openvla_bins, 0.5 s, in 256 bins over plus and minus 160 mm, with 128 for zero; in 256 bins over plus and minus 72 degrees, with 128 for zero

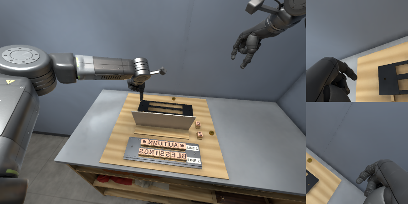R 322 -158 468, -2 74 67, 3 -67 74, 39, tips 15 10 124, 15 84 125, 6 43 74, -10 40 66, -22 39 60. L -73 -44 669, -4 74 67, 31 65 -70, 46, tips 15 -5 125, 15 -88 125, 6 -44 74, -10 -40 66, -21 -39 60. Base. Head 7 42. Camera 1468, 0 -74 -68

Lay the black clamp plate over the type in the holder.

99 153 212 128 130 132 103 128 128 128 128 128 128 128 128 128 128 128 128 128 128 128 119 169 199 130 117 121 121 128 128 128 128 128 128 128 128 128 128 128 128 128 128 128 128 128 128 128 128
